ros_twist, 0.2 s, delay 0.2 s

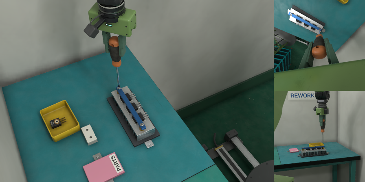R 792 -54 221, 0 0 -100, 98 -19 0, 31. Base. Camera 625 533 769, 12 -64 -76, -99 -17 -1

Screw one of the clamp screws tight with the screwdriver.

twist: {linear: {x: -0.004, y: -0.002, z: -0.001}, angular: {x: 0.00, y: 0.00, z: 1.57}}
gripper: {position: 0.001}
cmd_vel: {linear: {x: 0.000, y: 0.000}, angular: {z: 0.00}}
